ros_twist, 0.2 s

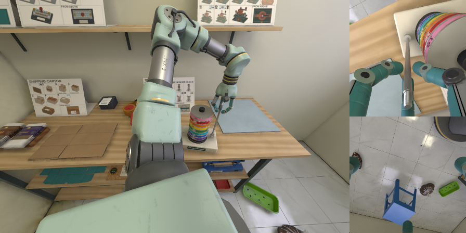R 281 -518 320, 0 0 -100, 42 91 0, 140, tips 0 -79 146, 67 39 146, -68 39 147. L 410 477 277, 0 0 -100, -99 12 0, 16, tips 0 17 147, 14 -8 147, -14 -8 146. Base. Head 74 41. Camera 48 81 647, 21 73 -66, 96 -28 0

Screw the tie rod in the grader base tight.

right_twist: {linear: {x: 0.000, y: 0.000, z: 0.000}, angular: {x: 0.00, y: 0.00, z: 0.00}}
right_gripper: {position: 0.140}
right_thumb: {thumb_x: 0.000, thumb_y: 0.000, thumb_z: 0.000}
right_index: {index_x: 0.000, index_y: 0.000, index_z: 0.000}
right_middle: {middle_x: 0.000, middle_y: 0.000, middle_z: 0.000}
left_twist: {linear: {x: 0.000, y: 0.000, z: 0.000}, angular: {x: 0.00, y: 0.00, z: -0.60}}
left_gripper: {position: 0.006}
left_thumb: {thumb_x: 0.000, thumb_y: -0.020, thumb_z: 0.000}
left_index: {index_x: -0.013, index_y: 0.007, index_z: 0.000}
left_middle: {middle_x: 0.011, middle_y: 0.005, middle_z: 0.000}
cmd_vel: {linear: {x: 0.000, y: 0.000}, angular: {z: 0.00}}
head: {pan: 0.00, tilt: 0.00}
